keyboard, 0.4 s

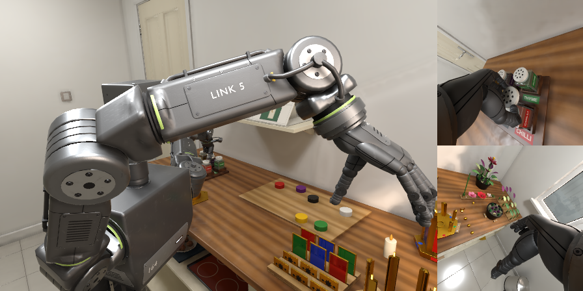R 201 196 344, -1 100 1, 91 1 -43, 81, tips 13 -10 103, 18 89 104, 3 90 105, -11 90 102, -24 88 86. L -69 524 1516, -2 100 1, -9 0 -100, 22, tips 13 -16 90, 13 -65 91, 5 -37 56, -8 -35 50, -18 -34 45. Base. Camera 1491, -1 29 96, 100 5 0

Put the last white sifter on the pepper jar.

R> a8 r5 w8 L> a6 f4 w7 x4 B -56 26 2.4
